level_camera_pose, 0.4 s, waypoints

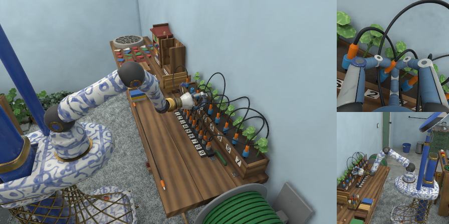R 184 607 913, 95 3 32, 32 -6 -95, 7, tips 0 -13 131, 8 9 130, -4 8 130. Base. Camera 750, -2 61 79, 100 3 0
R546652478595503532532494405007t500500500i500500500m500500500 B500500500

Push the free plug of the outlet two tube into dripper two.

R546655478595502532532494405017t500524481i476481471m521482472
